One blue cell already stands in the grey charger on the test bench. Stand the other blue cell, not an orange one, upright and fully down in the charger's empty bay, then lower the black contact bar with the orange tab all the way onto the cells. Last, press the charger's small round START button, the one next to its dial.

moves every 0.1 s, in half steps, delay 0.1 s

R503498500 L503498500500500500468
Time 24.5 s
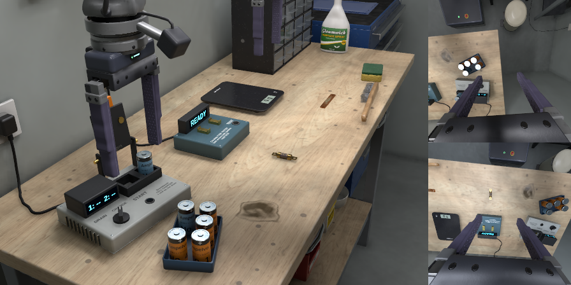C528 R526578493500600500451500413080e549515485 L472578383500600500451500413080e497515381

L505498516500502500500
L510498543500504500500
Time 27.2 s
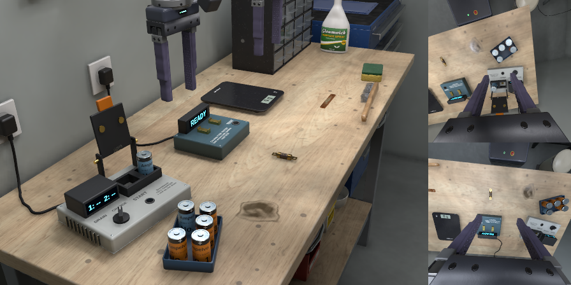C528 R526579493500600500451500413080e549516485 L483579435500600500437500422048e506516425

R500540500e500540500 L500540500e500540500
R500550500e500546500 L500550500e500546500
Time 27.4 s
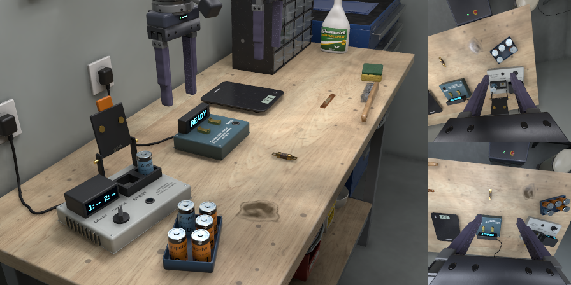C528 R526582493500600500451500413080e549520485 L483582435500600500437500422048e506520425

R501558502e500550500 L503558500e502550499
R503560500e500548500 L503560500e502548499
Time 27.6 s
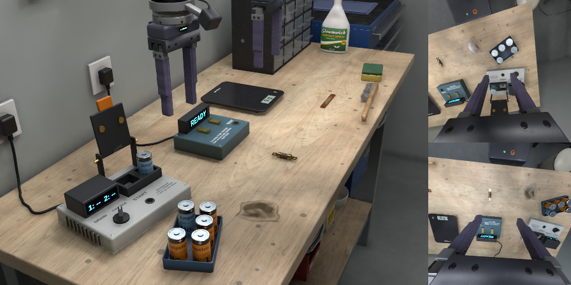C528 R525587493500600500451500413080e549525485 L483587435500600500437500422048e506525425

R503558500e500548500 L503558500e502548499
R502558499e500548500 L502558499e500548500
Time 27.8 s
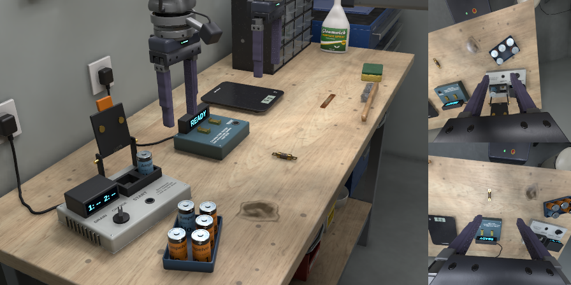C528 R526592493500600500451500413080e549530485 L483592435500600500437500422048e506530425

R502558499e500548500 L502558499e500548500
R502558499e500548500 L502558499e500548500
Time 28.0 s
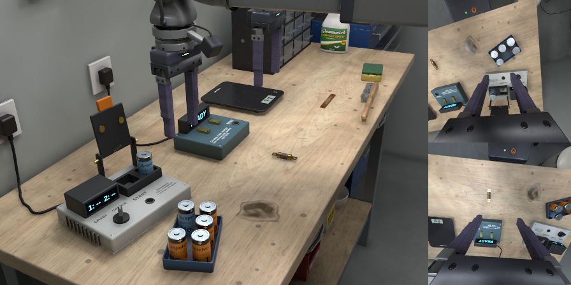C528 R526597493500600500451500413080e549535485 L483597435500600500437500422048e506535425

R502560499e500548500 L500560500e500548500
R500558500e500548500 L500558500e500548500
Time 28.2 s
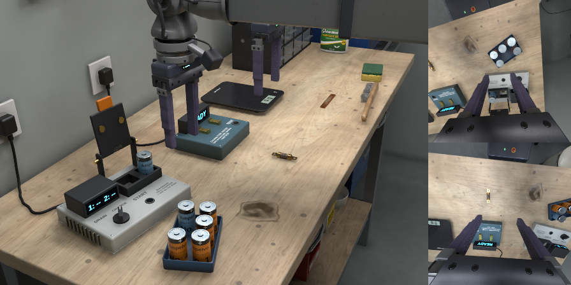C528 R526602493500600500451500413080e549540485 L483602435500600500437500422048e506540425

R500560500e500548500 L500560500e500548500
R501558502e500548500 L503558500e502548499
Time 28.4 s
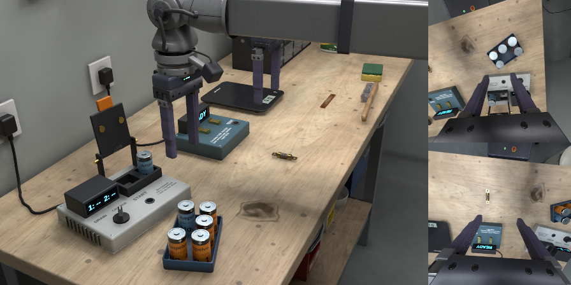C528 R525608493500600500451500413080e549545485 L483608435500600500437500422048e506545425

R503558500e501548502 L503558500e502548499
R503558500e500548500 L503558500e502548499
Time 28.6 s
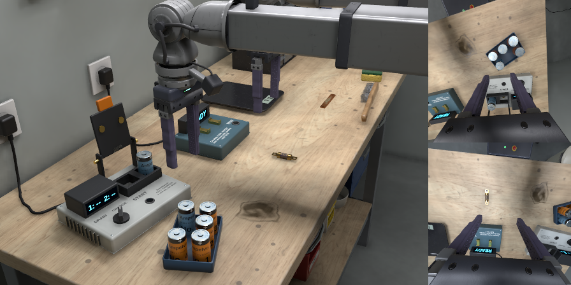C528 R525612493500600500451500413080e549550485 L483612435500600500437500422048e506550425

R502558499e500548500 L502558499e500548500
R502558499e500548500 L502558499e500548500
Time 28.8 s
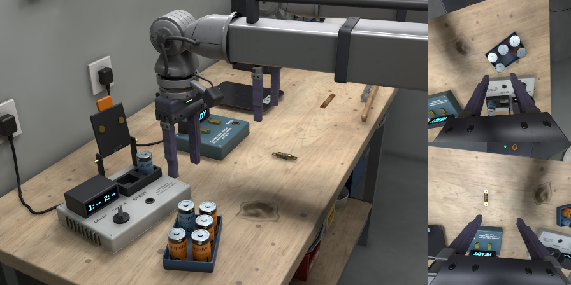C528 R526617493500600500451500413080e549555485 L483617435500600500437500422048e506555425

R502554499e500548500 L500554500e500548500
R500546500e500548500 L500546500e500548500
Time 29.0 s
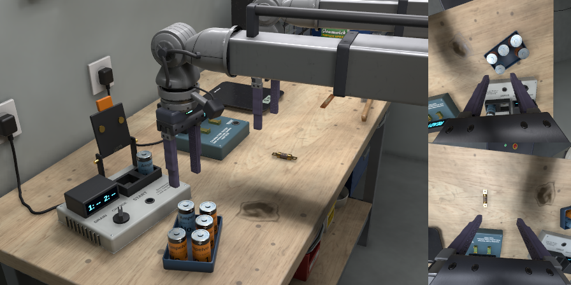C528 R526622493500600500451500413080e549560485 L483622435500600500437500422048e506560425

R500532500e500534500 L500532500e500534500
R500514500e500516500 L502514499e502516499
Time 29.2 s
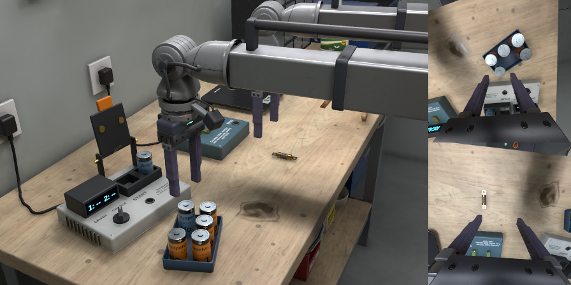C528 R525627493500600500451500413080e549565485 L483627435500600500437500422048e506565425

hold
hold
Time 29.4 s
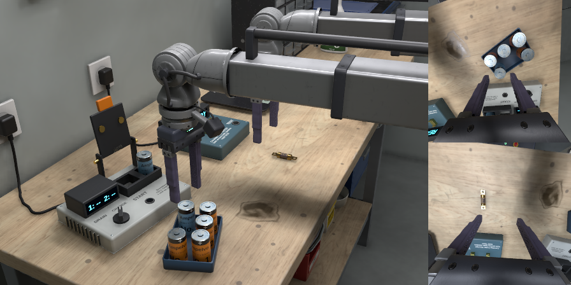C528 R525628493500600500451500413080e549565485 L483628435500600500437500422048e506565425

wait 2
R503500500 L503500500
R503510500e502514499 L503510500e502514499
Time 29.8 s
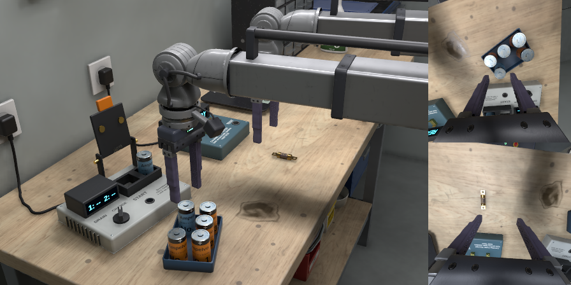C528 R525628493500600500451500413080e549565485 L483628435500600500437500422048e506565425

R503528500e500530500 L501528502e500530500
R500544500e500542500 L500544500e500542500
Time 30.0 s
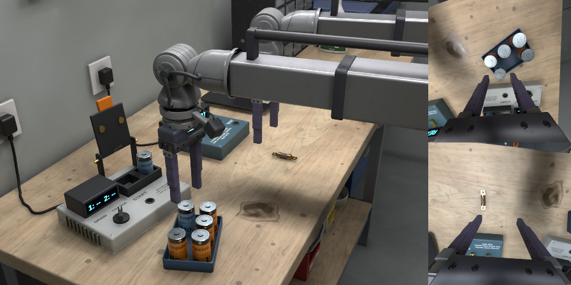C528 R526629493500600500451500413080e549567485 L483629435500600500437500422048e506567425

R500552500e500550500 L500552500e500550500
R502548499e500548500 L502548499e502548499
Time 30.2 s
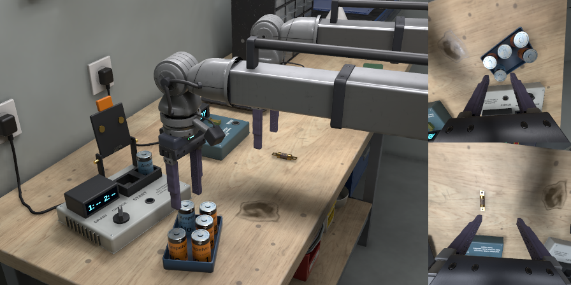C528 R525634493500600500451500413080e549573485 L483634435500600500437500422048e506573425

R502534499e502536499 L502534499e502536499
hold
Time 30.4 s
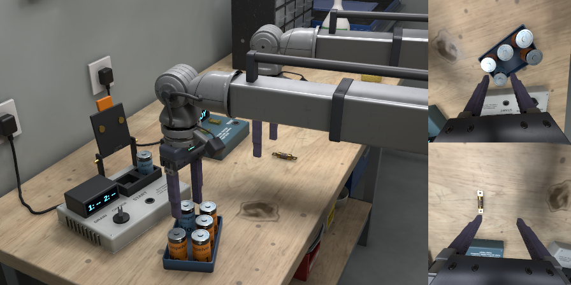C528 R526639493500600500451500413080e549577485 L483639435500600500437500422048e506577425

hold
hold
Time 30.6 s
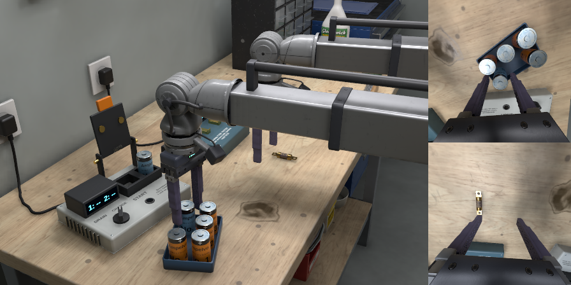C528 R525640493500600500451500413080e549577485 L483640435500600500437500422048e506577425

hold
hold
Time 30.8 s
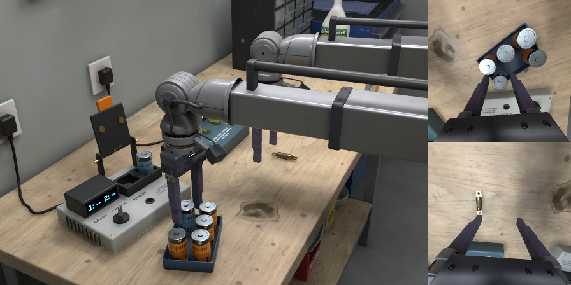C528 R525640493500600500451500413080e549577485 L483640435500600500437500422048e506577425

L501498502500500500481
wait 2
L502498499
hold
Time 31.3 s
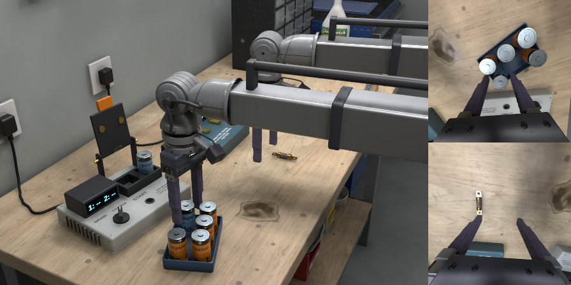C528 R525640493500600500451500413080e549577485 L483640435500600500437500422041e506577425

hold
hold
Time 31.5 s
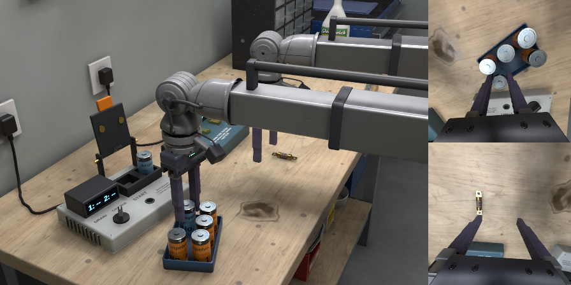C528 R525640493500600500451500413080e549577485 L483640435500600500437500422032e506577425

hold
L502498499500500500496
R503488500e500490500 L502488499e502490499
R503472500e500474500 L502472499e502474499
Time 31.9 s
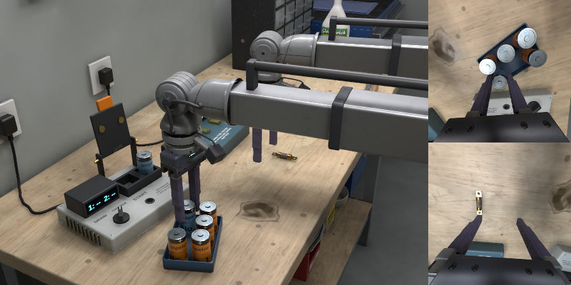C528 R526640493500600500451500413080e549577485 L483640435500600500437500422032e506577425

R502454499e500460500 L500454500e500460500
R502440499e500452500 L501440502e500452500
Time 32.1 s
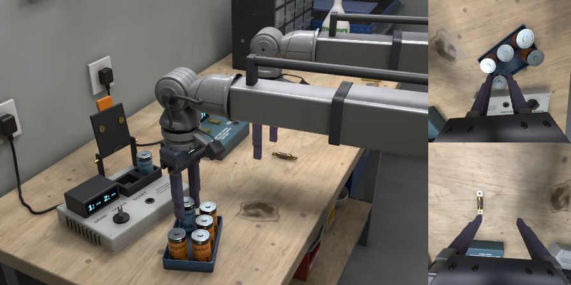C528 R526636493500600500451500413080e549573485 L483636435500600500437500422032e506573425

R500436500e500452500 L503436500e502452499
R500438500e500452500 L503436500e502452499
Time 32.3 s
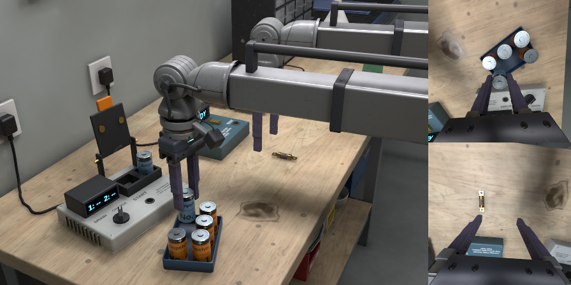C528 R526631493500600500451500413080e549568485 L483631435500600500437500422032e506568425

R500436500e500452500 L502436499e502452499
R503438500e502452499 L500438500e502452499
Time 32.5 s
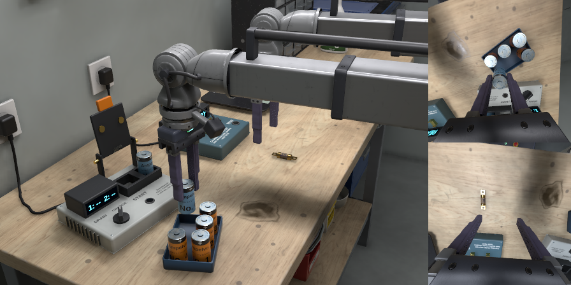C528 R525625493500600500451500413080e549563485 L483625435500600500437500422032e506563425

R503448500e502452499 L502446499e502452499
R503464500e502466499 L502464499e502466499
